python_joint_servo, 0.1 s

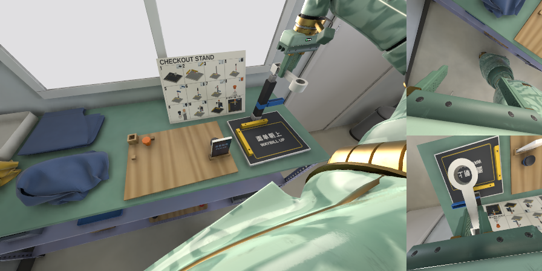R joints 129 84 -101 96 -138 138 -25, 408 -520 288, 0 0 -100, 26 96 0, 17. L joints 37 137 -11 134 164 -93 50, 275 366 346, 0 0 -100, 0 -100 0, 110. Torso joints 283. Base. Head -30 52. Camera 153 -38 530, 53 -31 -79, -51 -86 0
right.servo_j([2.253, 1.473, -1.765, 1.682, -2.404, 2.408, -0.431])
right.gripper.move(0.017)
left.servo_j([0.639, 2.397, -0.185, 2.340, 2.858, -1.617, 0.877])
left.gripper.move(0.110)
torso.move(0.283)
base.move(0.000, 0.000, 0.000)
head.move(-0.530, 0.916)

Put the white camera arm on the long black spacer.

right.servo_j([2.246, 1.474, -1.764, 1.688, -2.396, 2.397, -0.419])
right.gripper.move(0.000)
